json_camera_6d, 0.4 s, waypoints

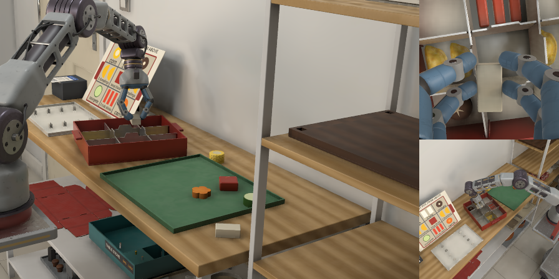R -238 -78 1971, 6 100 -2, -97 5 -24, 23, tips 18 -20 145, 18 18 146, -18 22 146, -18 -21 146. Base. Camera 657, 4 -95 -31
{"arm": {"position": [-0.238, -0.078, 1.971], "rotation": [0.243, -0.034, -0.970, -0.968, 0.049, -0.244], "gripper": 0.023, "thumb": [0.018, -0.020, 0.145], "index": [0.018, 0.018, 0.146], "middle": [-0.018, 0.022, 0.146], "ring": [-0.018, -0.021, 0.146]}, "base": [0.000, 0.000, 0.000]}

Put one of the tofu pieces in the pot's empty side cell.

{"arm": {"position": [-0.260, -0.092, 2.011], "rotation": [0.346, -0.041, -0.937, -0.934, 0.085, -0.348], "gripper": 0.023, "thumb": [0.018, -0.020, 0.145], "index": [0.018, 0.019, 0.146], "middle": [-0.018, 0.019, 0.146], "ring": [-0.018, -0.018, 0.145]}, "base": [0.000, 0.001, 0.000]}
